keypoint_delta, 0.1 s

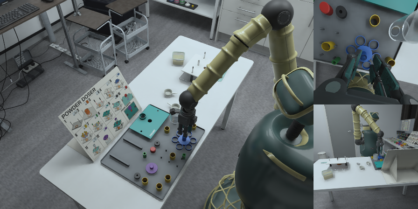R 134 1092 798, 0 100 1, 57 -1 82, 32. Base. Camera 1185, -1 75 67, 100 1 0

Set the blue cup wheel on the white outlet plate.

R499502494499500499498501499 B500500500
